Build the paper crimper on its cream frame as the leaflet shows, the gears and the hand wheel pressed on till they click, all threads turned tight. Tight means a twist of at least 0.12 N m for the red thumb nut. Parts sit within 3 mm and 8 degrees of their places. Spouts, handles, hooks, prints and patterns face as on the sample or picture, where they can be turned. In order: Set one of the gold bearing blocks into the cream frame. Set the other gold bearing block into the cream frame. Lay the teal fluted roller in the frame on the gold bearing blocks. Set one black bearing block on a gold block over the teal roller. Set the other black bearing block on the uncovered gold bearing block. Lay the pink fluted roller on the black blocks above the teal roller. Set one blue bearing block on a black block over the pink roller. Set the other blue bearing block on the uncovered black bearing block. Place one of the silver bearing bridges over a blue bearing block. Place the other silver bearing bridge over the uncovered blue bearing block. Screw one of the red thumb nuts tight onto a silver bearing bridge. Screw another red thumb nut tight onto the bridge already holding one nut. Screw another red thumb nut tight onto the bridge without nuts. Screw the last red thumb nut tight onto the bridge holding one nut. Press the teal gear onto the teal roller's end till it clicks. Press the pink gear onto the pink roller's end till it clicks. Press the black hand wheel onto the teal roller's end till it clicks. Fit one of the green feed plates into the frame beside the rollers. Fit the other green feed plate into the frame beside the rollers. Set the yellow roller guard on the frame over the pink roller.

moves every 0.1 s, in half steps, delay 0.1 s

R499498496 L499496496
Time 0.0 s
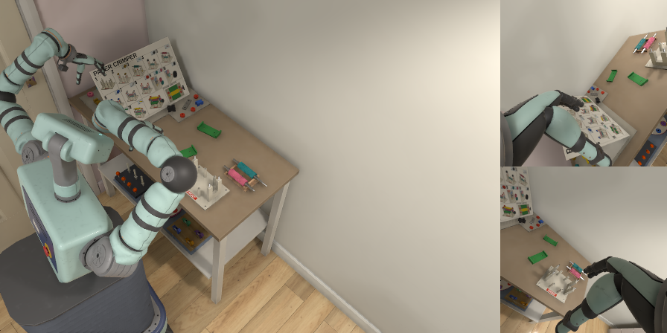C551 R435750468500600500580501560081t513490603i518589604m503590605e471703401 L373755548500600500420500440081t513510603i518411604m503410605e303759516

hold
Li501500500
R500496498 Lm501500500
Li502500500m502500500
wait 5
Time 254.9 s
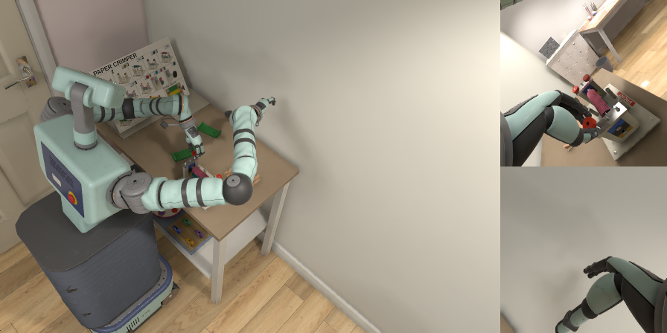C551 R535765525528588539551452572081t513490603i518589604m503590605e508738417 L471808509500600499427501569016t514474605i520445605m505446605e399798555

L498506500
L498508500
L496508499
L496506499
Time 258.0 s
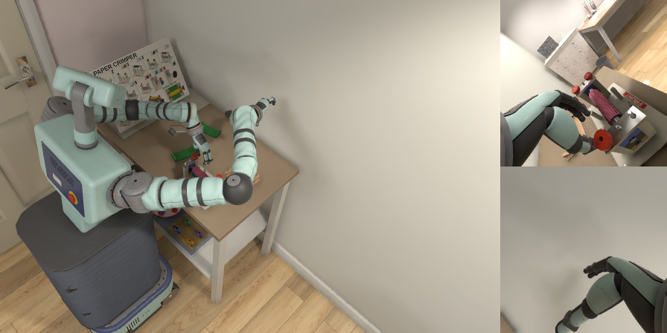C551 R536765526528588539551452572081t513490603i518589604m503590605e508738417 L478812503500600500428500569029t507481604i520439606m505439606e404796552

L467496488t508498500e486494520
L464498508t506502501
L470498521t504505501
L485498530t501507501
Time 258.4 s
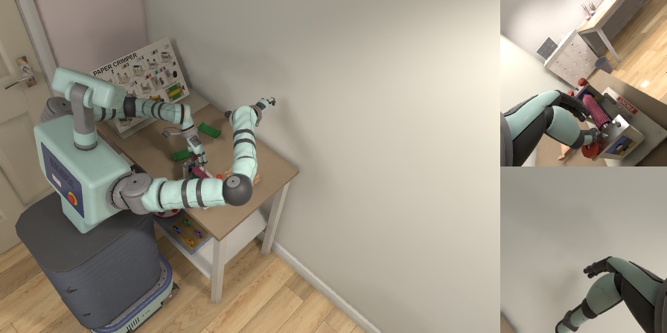C551 R535765525528588539551452571081t513490603i518589604m503590605e508738417 L472812503500600500428500569025t517477604i520439606m505439606e400796557

L499498530t499507501
L514498523t496506501
L525498510t494503501
L528498492t493500500
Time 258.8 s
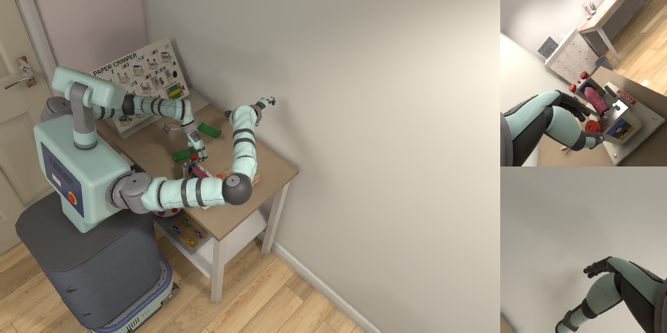C551 R535765525528588539551452572081t513490603i518589604m503590605e508738417 L474812508500600499428500569036t517488605i520439606m505439606e400795557

L524498478t494496499
L509498469t497493499
L495496467t501492499
L480496474t505493500
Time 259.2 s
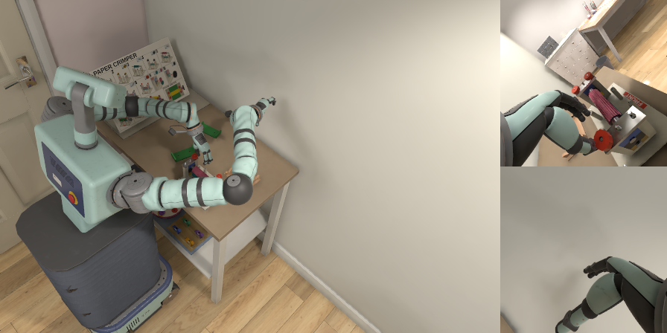C551 R535765526528588539551452572081t513490603i518589604m503590605e508738417 L478812504500600500428500569035t505486604i520439606m505439606e403794554

L466496486t508495500
L463498506t509501501
L468500521t507506502
L483500532t503509502e482510511
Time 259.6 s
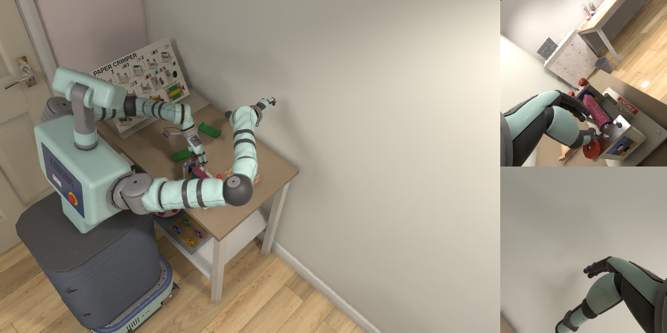C551 R535765525528588539551452571081t513490603i518589604m503590605e508738417 L473812502500600500428500569022t515474603i520439606m505439606e401795556

L500498535t500510502
L514498523t497508501
L525498508t494505500
L526498492t494502500
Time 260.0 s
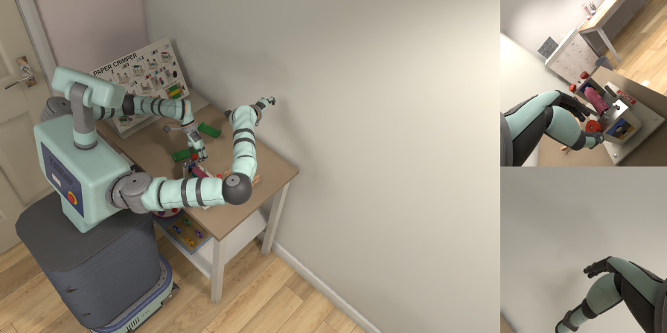C551 R535765526528588539551452572081t513490603i518589604m503590605e508738417 L474812508500600499428500569035t518486605i520439606m505439606e399795558

L522498479t495498500
L511496469t497494500
L495496467t501491499
L478496474t505490499
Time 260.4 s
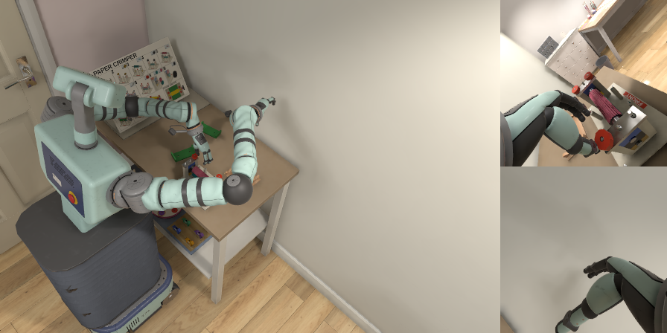C551 R535765526528588539551452572081t513490603i518589604m503590605e508738417 L478812504500600500428500569037t506488604i520439606m505439606e403794554

L466496486t509494500
L463496504t510500501
L468498521t507505502
L483500532t503508502
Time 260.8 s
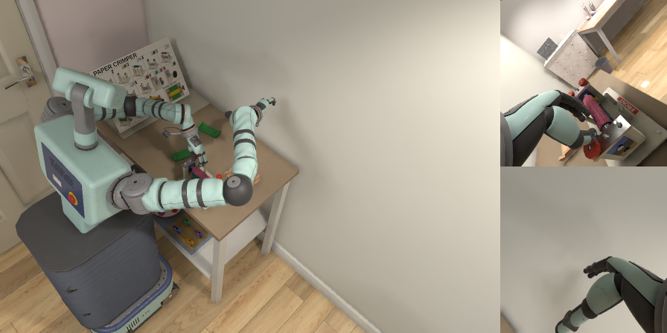C551 R535765525528588539551452571081t513490603i518589604m503590605e508738417 L473812502500600500428500569023t515475603i520439606m505439606e401795556

L499500532t500508501
L514500523t497507501
L525498510t495504500
L528496492t494501500e522500479
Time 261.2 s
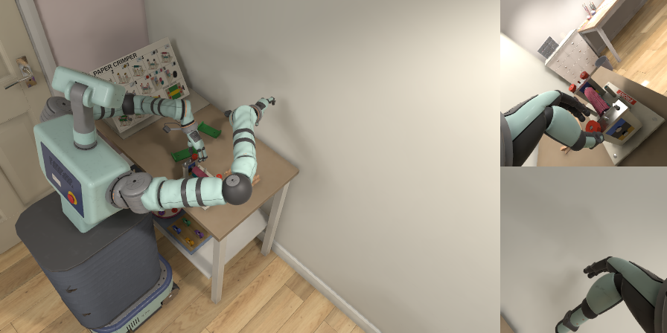C551 R535765526528588539551452572081t513490603i518589604m503590605e508738417 L474812508500600499428500569035t518486605i520439606m505439606e399795558

L524498478t494497499
L509498469t497493499
L493496466t501491500
L478496474t505492500
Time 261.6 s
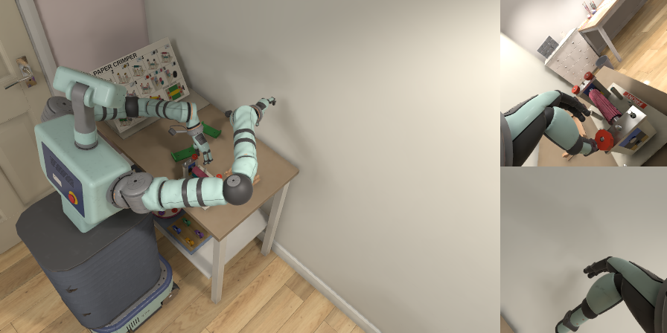C551 R535765526528588539551452572081t513490603i518589604m503590605e508738417 L478812504500600500428500569035t506487604i520439606m505439606e403794554

L466496486t509495501
L463496504t509501501
L468498521t507505501
L483500532t503509501
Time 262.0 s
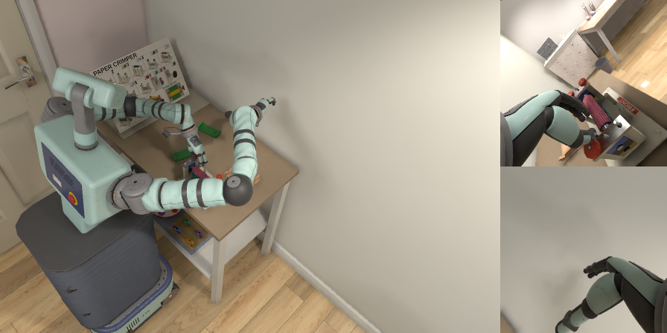C551 R535765525528588539551452571081t513490603i518589604m503590605e508738417 L473812502500600500428500569021t514472603i520439606m505439606e401795556

L498500534t500511502
L514500525t496513502
L524500516t493515503
L528500501t487511501
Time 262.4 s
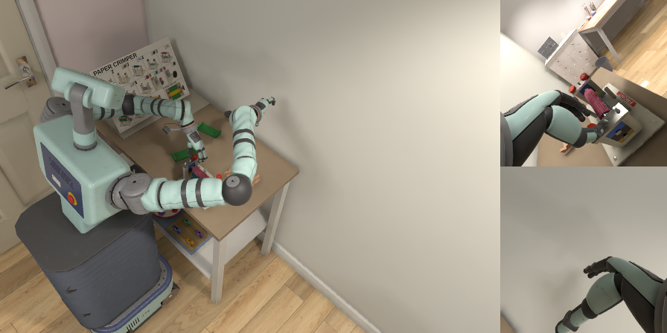C551 R535764525528588539551452571081t513490603i518589604m503590605e508738417 L473812507500600499428500569031t525482604i520439606m505439606e399795558

L529500487
L516500476t481496500
L502500474t482488500
L489498480t482481500e499510492
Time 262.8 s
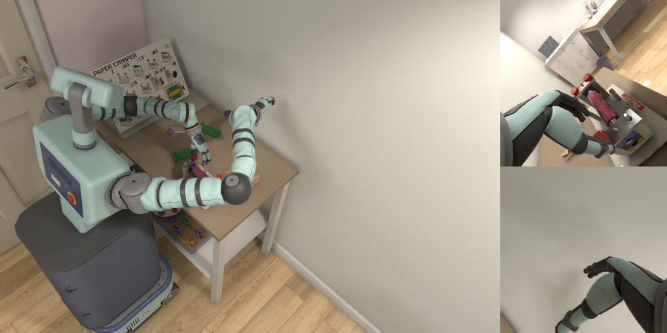C551 R534765526528588539551452572081t513490603i518589604m503590605e508738417 L477812503500600500427500569051t523503604i520439606m505439606e403794555

L480498488t484475499
L476498500t486472498
L477498514t491471497
L488498522t494474496
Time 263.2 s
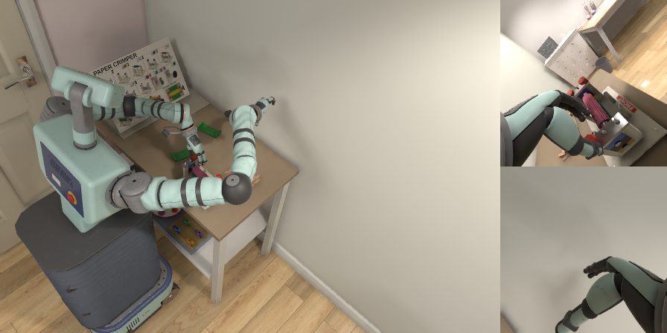C551 R535765525528588539551452572081t513490603i518589604m503590605e508738417 L472812503500600500427500569037t509488605i520439606m505439606e400795557

L502498527t496478495
L519498521t496482495
L531500511
L535498496
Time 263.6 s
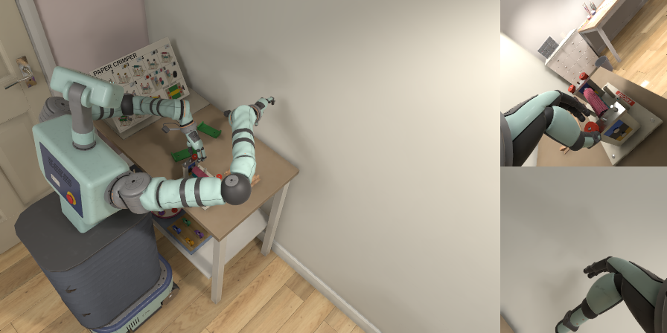C551 R534764525528588539551452572081t513490603i518589604m503590605e508738417 L472812507500600499428500569031t517482604i520439606m505439606e399795558

L536498482t487482495
L525500472t485477495
L512500466t485470494
L497498471t486463493
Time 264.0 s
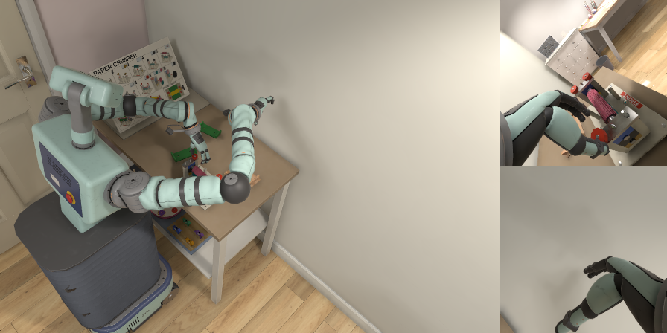C551 R534764526528588539551452572081t513490603i518589604m503590605e508738417 L476812504500600500427500569048t516500605i520439606m505439606e402794555

L485498479t489457492
L481498495t495455490
L483498507t500455489
L493498515t504459488
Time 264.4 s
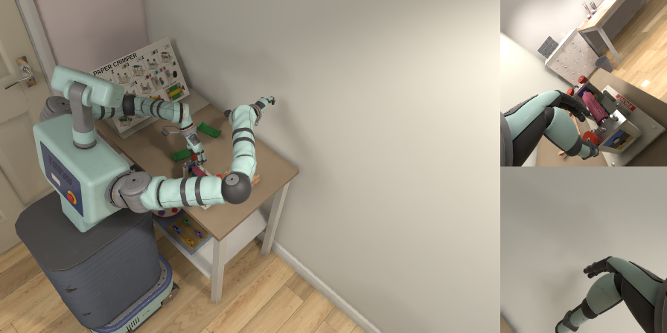C551 R535765526528588539551452572081t513490603i518589604m503590605e508738417 L471812504500600500427500569034t504486604i520439606m505439606e399795558

L503496519t505464488
L504496515t504469489e496506501
L501498508500494500500t502474490
L502496500500458500500t500479491
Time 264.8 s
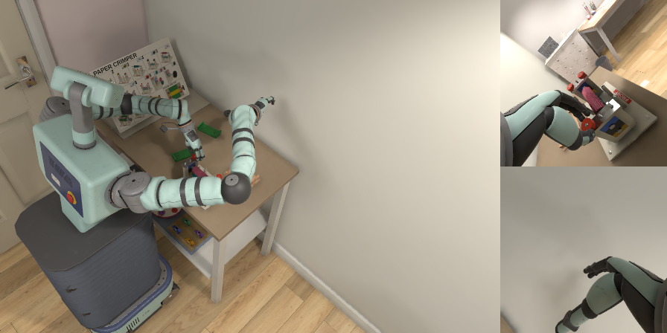C551 R534764526528588539551452572081t513490603i518589604m503590605e508738417 L470812508500600499427500568021t511472602i520439606m505439606e397796559

L505494497500426500500t499483493e495494505
L503494494500444500500t499486494
L503494494t500488495
L505494495500496498500t501490496
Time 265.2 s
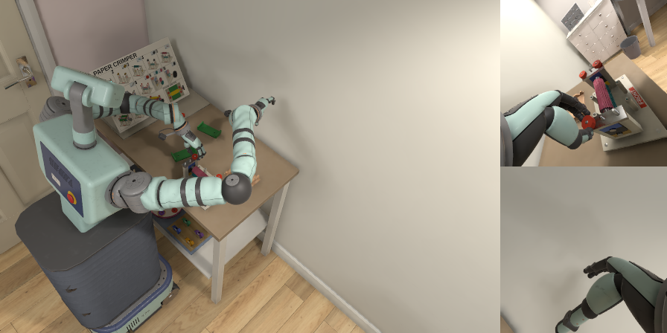C551 R535765525528588539551452572081t513490603i518589604m503590605e508738417 L470812509500600500407500536019t509470602i520439606m505439606e395795560

Lt502492497
Lt502493498
Lt502495499
L501496496500496500500t502496499
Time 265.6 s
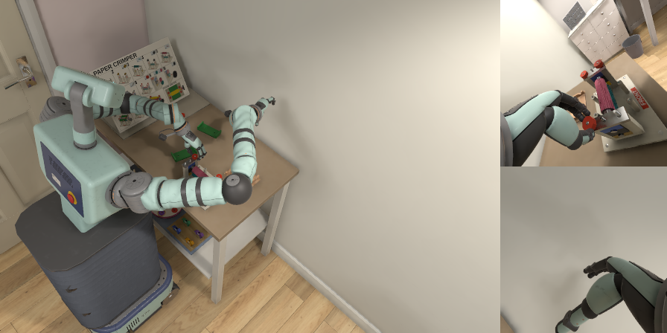C551 R535765526528588539551452572081t513490603i518589604m503590605e508738417 L470812509500600500407500536021t510473603i520439606m505439606e396795560

L498496498500460500500t503498499
L498496498500424500500t503499500
L499496496500440500500t503500500
L497494495500476498500t504502501
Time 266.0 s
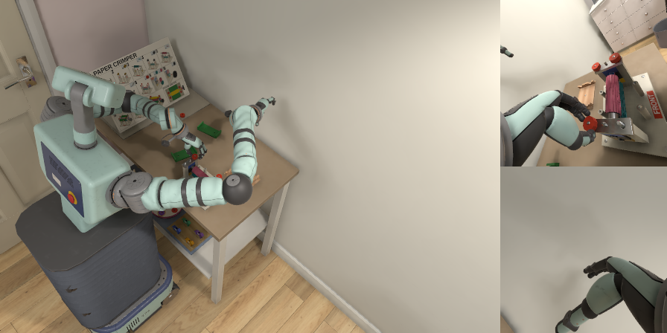C551 R535765525528588539551452572081t513490603i518589604m503590605e508738417 L471812509500600500400500499024t510475603i520439606m505439606e399792560

Lt505502501
Lt505503501
Lt502501501i500503500m500503500
L498498500t499501501i500506500m500506500
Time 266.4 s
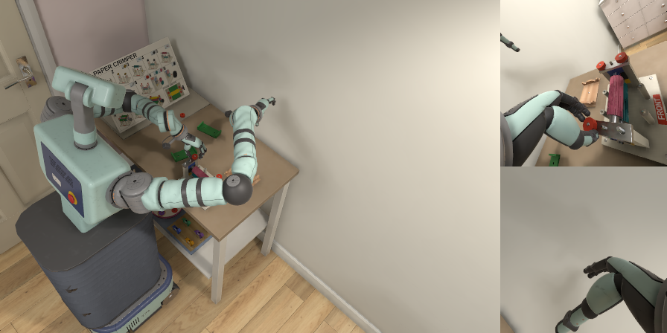C551 R535765525528588539551452572081t513490603i518589604m503590605e508738417 L471812508501600500400500496026t514478604i520439606m505439606e399792559

Lt498501501
Lt498501500i500506500m500506500
Li500506500m500506500
Li500506500m500506500
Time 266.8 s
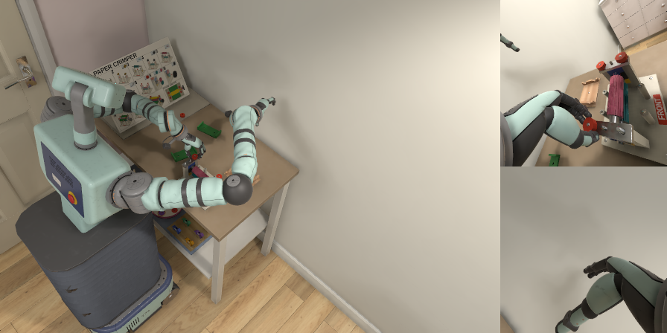C551 R535765525528588539551452572081t513490603i518589604m503590605e508738417 L471812508501600500400501496020t513479605i520447606m506447607e399792559

Lt500495499i500502499m500503498
Lt501486496i499506497m499506496
Lt502476492i498510495m499510494
Lt503471488i497514494m499514493
L496496499500504500500t503473489e498508498
L496496499500532500500e489516502
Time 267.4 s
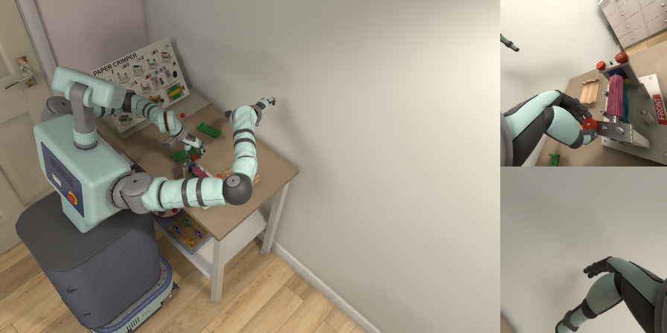C551 R535765525528588539551452572081t513490603i518589604m503590605e508738417 L471812508500600500400500497015t513475604i520447605m505447605e399792559

L496496499500566500500i498515494
L496496501500582500500t501474489i498515495
L496496499500584500500e494508499
L496496497500584500500t495475489i498517494m500511495
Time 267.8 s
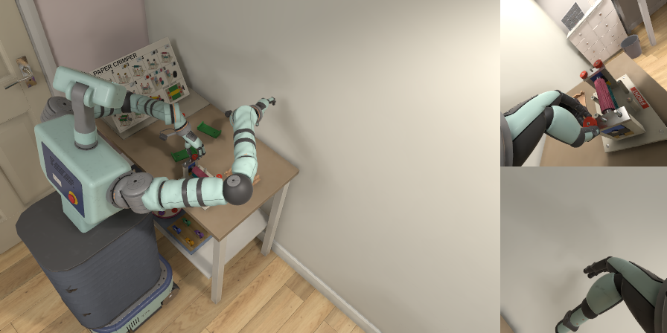C551 R535765526528588539551452572081t513490603i518589604m503590605e508738417 L471812509500600500410500544014t518474604i519446605m504450604e396794561

L495496495500582500500
L493494495498554500500t493476490i499519493m500508496
hold
Lt491476489
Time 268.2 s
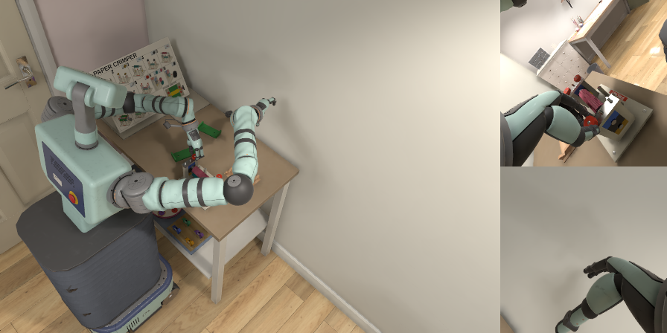C551 R536765525528588539551452572081t513490603i518589604m503590605e508738416 L471812509500600499440501580012t520473604i520445606m504452604e398794559

hold
L496496499500500500500
Lt491477489i496517493
hold
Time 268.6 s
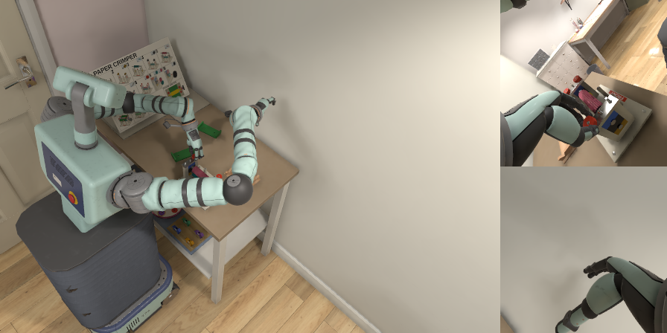C551 R535765525528588539551452572081t513490603i518589604m503590605e508738416 L471812509500600499440501580012t518473603i521446606m504451604e398794559

Lt490477489
Lt494479491i498517494
Lt495490497i499508498m501504498
Lt501500500i500499500m500499500
Lt500501500
Lt499502500i500499500m500498500
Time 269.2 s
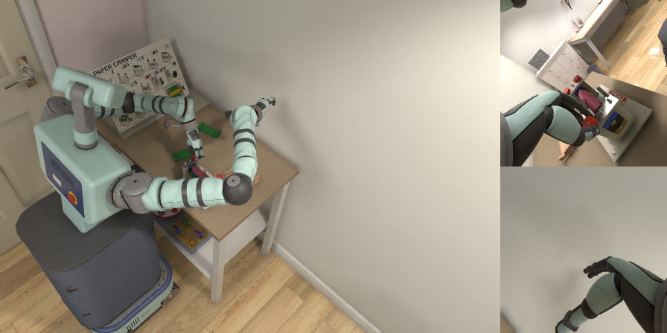C551 R535765525528588539551452572081t513490603i518589604m503590605e508738417 L471812509500600499440501580015t520474604i520444606m504450604e398794559

Lt498502500i500499500m500497500
Lt499504500i500497500m500495500
Lt497507500i499494499m501489500
Lt496506500i499496499m501488500
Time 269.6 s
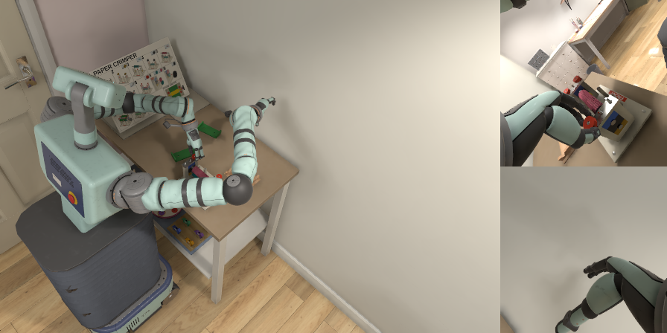C551 R535765525528588539551452572081t513490603i518589604m503590605e508738417 L471812509500600499440501580021t518477604i520441606m503447604e398794559

Lt496504501i500498500m502492501
Lt497502501m501498501
Li500501500
Lt498500500
Lt499500500
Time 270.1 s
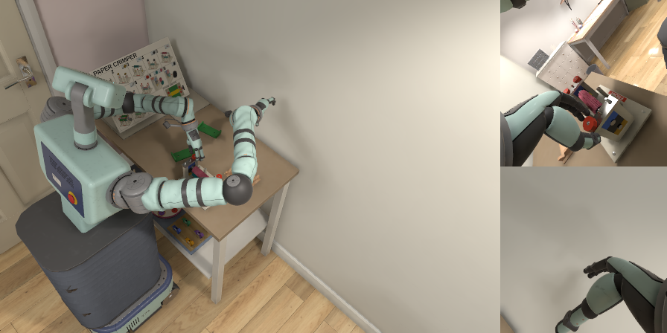C551 R535765525528588539551452572081t513490603i518589604m503590605e508738417 L471812509500600499440501580032t513483605i520439605m505438605e398794559

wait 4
L496498501502502500500
hold
L496498501
hold
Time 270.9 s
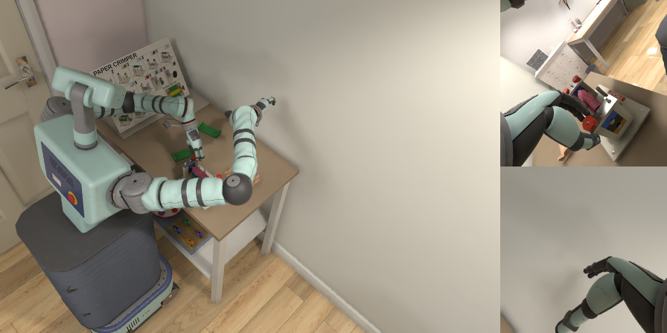C551 R535765525528588539551452572081t513490603i518589604m503590605e508738417 L471812509500600500441500580032t513483605i520439605m505438605e398794559

hold
L496472499
L495450505500498500500
L495452530500490500500
L495464556498484500500
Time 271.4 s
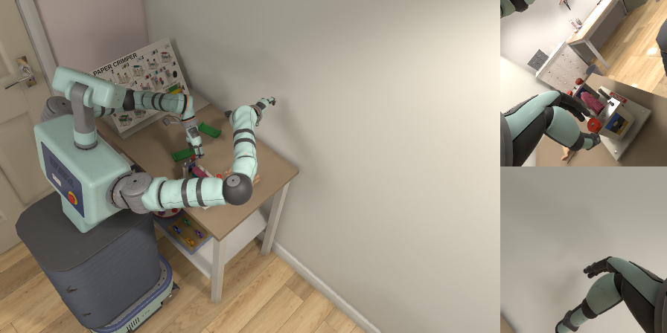C551 R535765525528588539551452572081t513490603i518589604m503590605e508738417 L470806510500600500439500579032t513483605i520439605m505438605e398788562

L494472558498486500500
L496478548500488500500
L498486526
hold
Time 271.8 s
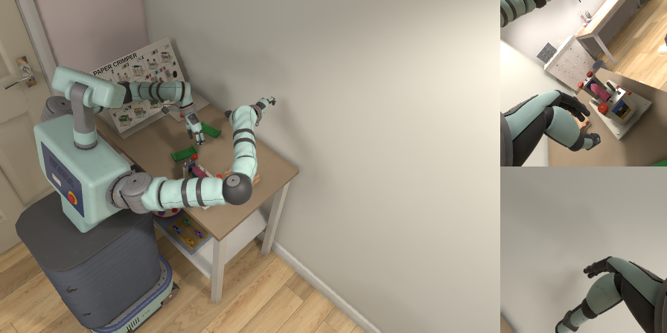C551 R535765526528588539551452572081t513490603i518589604m503590605e508738417 L470801522500600499431500573032t513483605i520439605m505438605e394785566

hold
hold
L496496499 B499499500
B495493500
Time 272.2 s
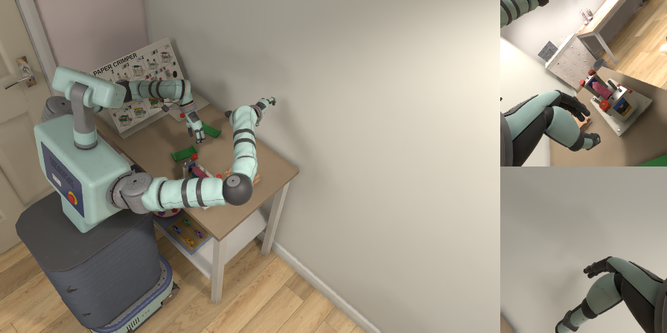C551 R535765525528588539551452572081t513490603i518589604m503590605e508738417 L470801522500600499431500573032t513483605i520439605m505438605e394785566

B486481501
B477469501
B472462501
B470460501
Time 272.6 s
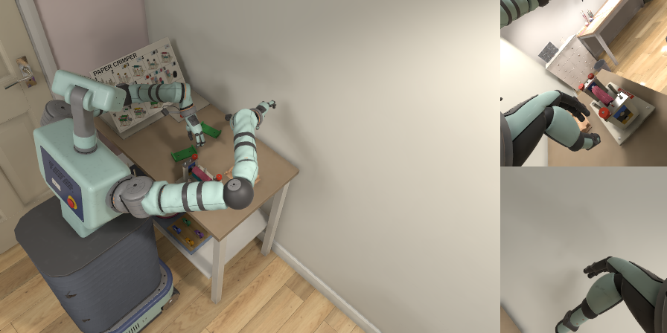C551 R536765518528588538551453572081t513490603i518589604m503590605e509738407 L471801514500600499431501573032t513483605i520439605m505438605e395785557

B472462502
B478470501
B487482500
hold
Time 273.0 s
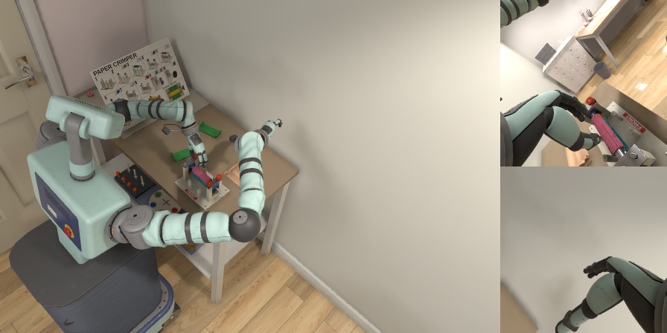C551 R540765494527588540551452572081t513490603i518589604m503590605e514738387 L475800490499600500431500573032t513483605i520439605m505438605e398785535

hold
hold
hold
hold
